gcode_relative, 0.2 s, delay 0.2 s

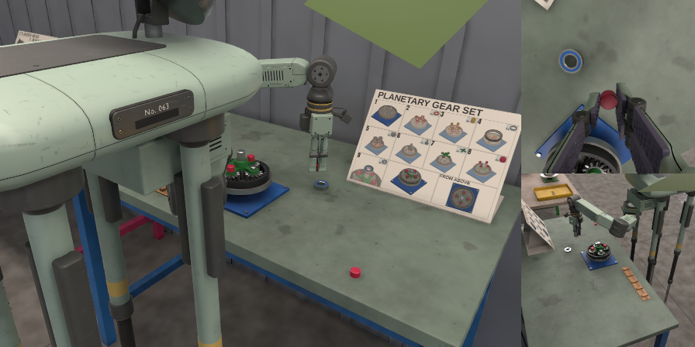R 617 -58 114, 1 0 -100, -73 -68 -1, 20. Base. Camera -328 -575 600, 72 54 -44, 60 -80 1

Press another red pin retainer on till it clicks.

G91 G1 X-25.7 Y38.2 Z10.9 A-0.1 B-0.1 C-3.9 S9.0
